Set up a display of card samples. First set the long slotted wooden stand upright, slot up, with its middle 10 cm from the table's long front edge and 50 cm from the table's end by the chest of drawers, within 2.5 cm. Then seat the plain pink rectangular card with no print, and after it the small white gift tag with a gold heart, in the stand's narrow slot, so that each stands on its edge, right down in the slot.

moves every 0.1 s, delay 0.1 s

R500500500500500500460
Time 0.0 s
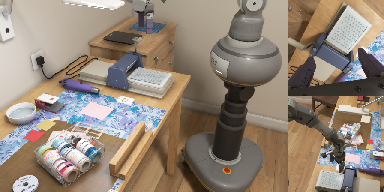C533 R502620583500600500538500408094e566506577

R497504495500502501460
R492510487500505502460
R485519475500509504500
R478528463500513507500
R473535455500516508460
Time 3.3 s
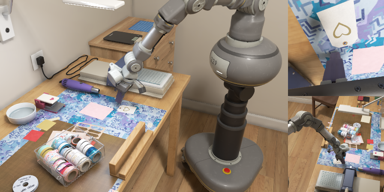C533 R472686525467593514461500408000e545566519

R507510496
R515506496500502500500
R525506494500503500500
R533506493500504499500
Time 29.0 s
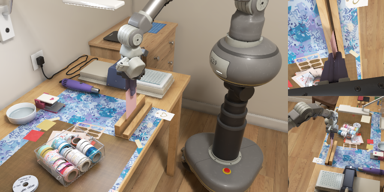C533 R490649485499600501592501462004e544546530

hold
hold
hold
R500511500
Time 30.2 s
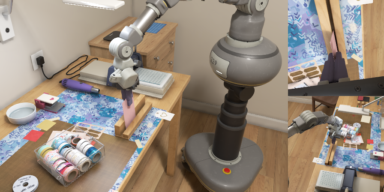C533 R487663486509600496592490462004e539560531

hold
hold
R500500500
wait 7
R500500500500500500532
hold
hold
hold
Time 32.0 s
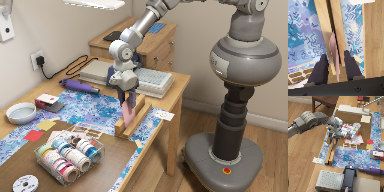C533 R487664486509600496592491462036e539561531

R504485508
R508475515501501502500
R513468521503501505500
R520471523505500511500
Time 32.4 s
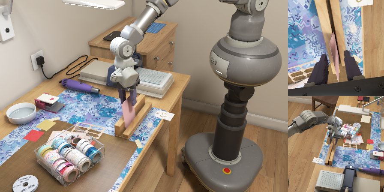C533 R488661488508600496592491462036e539556533

R527479522508500516500
R534492517510500520500
R540503512511501522500
R544511507511501523500
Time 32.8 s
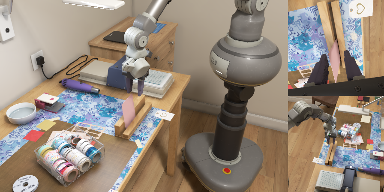C533 R494654495494600503592507462036e548539531

R546514505511501523500
R546515503512500524500
R546515503512500524500
R546515502512500524500
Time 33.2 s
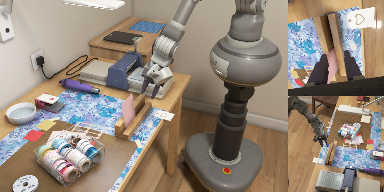C533 R508658497470594514587533463036e568533512

R545514502512501525500
R544514502512501525500
R543514501512500526500
R540516501511500526500
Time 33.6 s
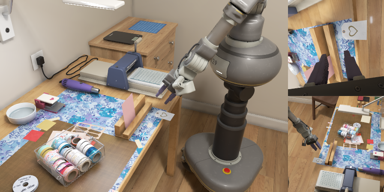C533 R522664498448582525575557468036e600546489

R535519501511500526500
R528521501511500525500
R521523501512500525500
R514524501512500525500
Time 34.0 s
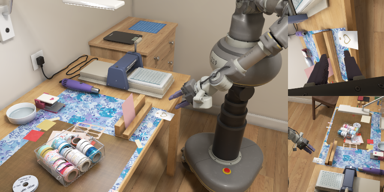C533 R534669499429562533557578475036e633571482

R510526501512500525500
R506527501511500524500
R503529501511500524500
R500530501511500524500
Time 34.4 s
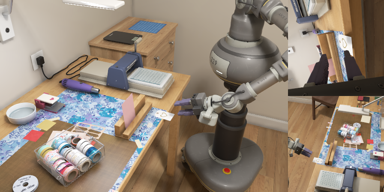C533 R538677499416537540534593485036e648598487

R498531502511500524500e489572526
R494528504510500520500e478558520
R487522508508500516500e470541512
R480514511505500510500e469524504
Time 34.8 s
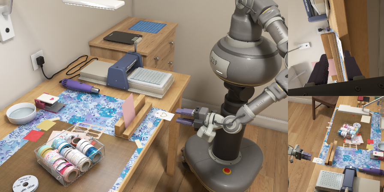C533 R537686500410510543509600496036e646621494

R476507512e470511498
R479503510e478502496
R486501507e486499497
hold
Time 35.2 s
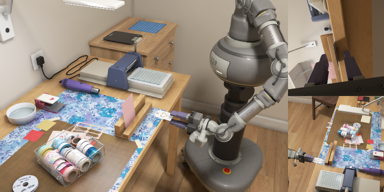C533 R531690503410500544500600500036e637626494

hold
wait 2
R500500500500500500464
hold
hold
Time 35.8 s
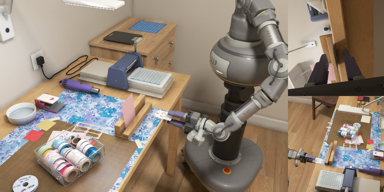C533 R529690504410500543500600500036e635626494

hold
hold
hold
R501498500
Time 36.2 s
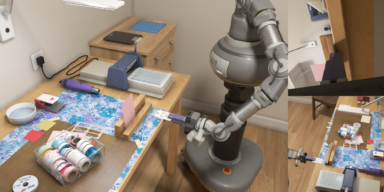C533 R529690504410500543500600500000e635626494

R501489500499500498500e503484491
R501478499497500495500e506468484
R500467499494500489500e509446476
R498461499492500483500
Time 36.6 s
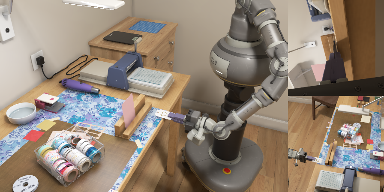C533 R529688504410502543502600499000e636623492

R496461500490499479500
R493464500490499478500
R492470501490500477500
R491475501489500477500
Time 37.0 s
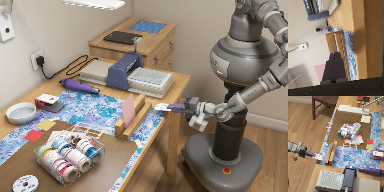C533 R528676503412523541521597491000e639602485

R489478502489500477500
R488480503489500478500
R486481503489500477500
R485482502489500477500
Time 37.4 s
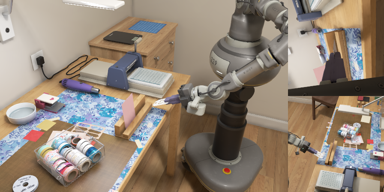C533 R525669503421548537544588481000e631580481

R484483503489500477500
R483484503489499477500
R482486504489500477500
R481487504489500477500
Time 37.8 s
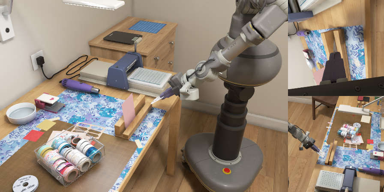C533 R520664504435570530564571472000e612557483

R479488504489500477500
R478488504488499477500
R476489504488499477500
R475490505488499477500
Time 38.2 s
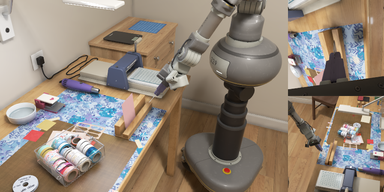C533 R515661505455587522580550466000e583537500

R474491505488499477500
R474493505488500477500
R474495506488500476500
R474497506488500476500
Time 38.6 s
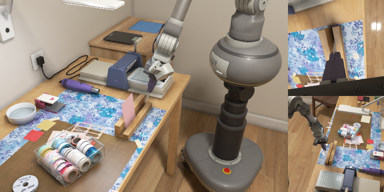C533 R507658507477597511589526463000e557530527

R475499506488500477500
R478500505489500479500
R486500503492500485500
R493501502495500491500
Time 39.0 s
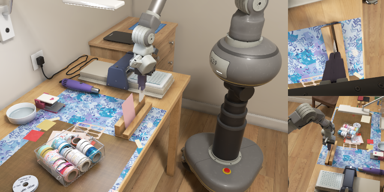C533 R499657508500600501592500461000e541538549

R498500500
hold
hold
hold
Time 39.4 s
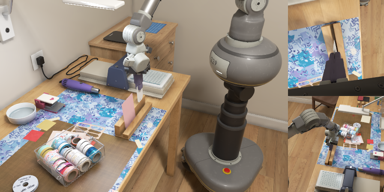C533 R497658509508600497592491462000e538542553

R501510500
R501521500
R501530500
R501533500
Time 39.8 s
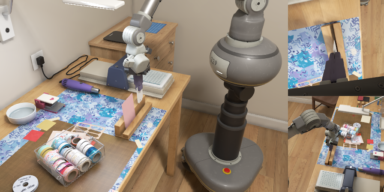C533 R497660509508600496592491462000e537543553

R500529500
R500525501
R500518500
R501513500
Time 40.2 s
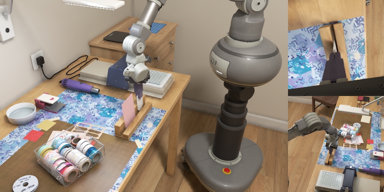C533 R497669509509600497592491462000e535550551

hold
R500504500
hold
hold
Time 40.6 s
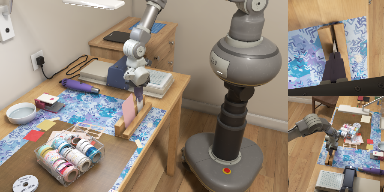C533 R497672509508600497592491462000e534552551

hold
R500500500
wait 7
R500500500500500500522
hold
hold
hold
hold
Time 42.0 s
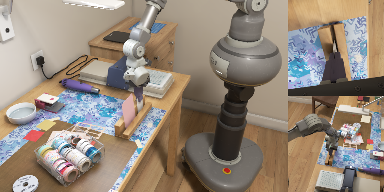C533 R497672509509600496592491462010e534552551

hold
R500497500
R500490500
R502480500500500500540
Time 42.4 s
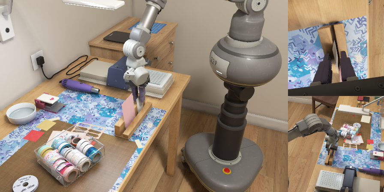C533 R497672509508600497592491462022e534552551

R507466499500500500540
R516457497500500500540
R529454494500500500532
R541456492
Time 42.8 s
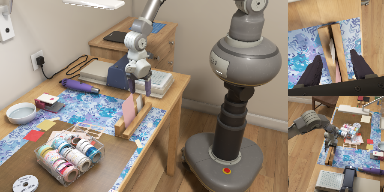C533 R499662508508600496592491462062e537545552

R548460491
R548463491
R542470492
R532478494
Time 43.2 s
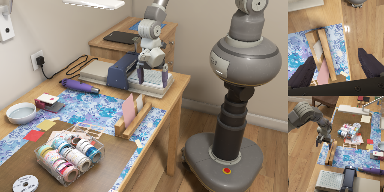C533 R513650506508600496592492462094e545530552

R520487496500500499500
hold
hold
hold
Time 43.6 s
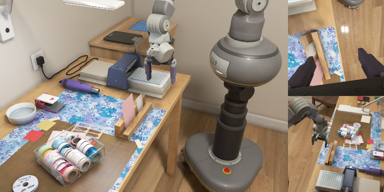C533 R520645505508600496592491462094e550524551

hold
hold
hold
hold
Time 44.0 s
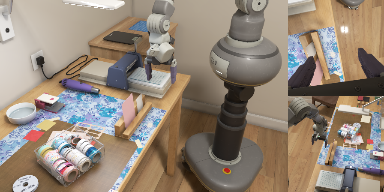C533 R520645505508600496592491462094e550524551

hold
hold
hold
hold
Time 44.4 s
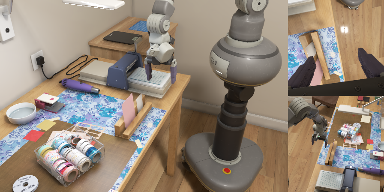C533 R520645505508600496592491462094e550524551

done
